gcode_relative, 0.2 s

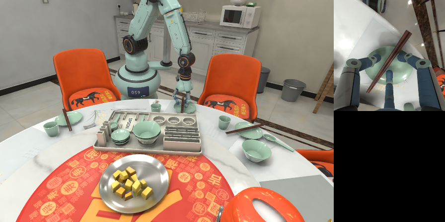R 280 260 28, 0 0 -100, 24 97 0, 44, tips 0 -30 147, 26 15 147, -26 15 147. Base. Camera 1200 28 569, -83 12 -54, 13 99 2

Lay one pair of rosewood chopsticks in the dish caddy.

G91 G1 X0.1 Y0.0 Z-1.3 A0.0 B0.0 C0.0 S44.0
